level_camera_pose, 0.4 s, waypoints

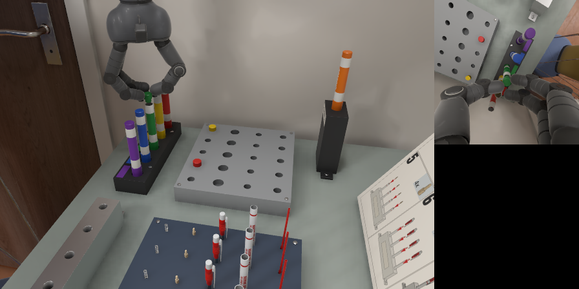R -138 302 642, 0 100 -1, -99 0 -17, 4, tips 0 -16 159, 15 16 161, -15 6 158. Camera 418, 0 55 84, 100 1 0
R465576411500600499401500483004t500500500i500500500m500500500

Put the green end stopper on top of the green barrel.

R466578411500600499401500483000t500504497i500494497
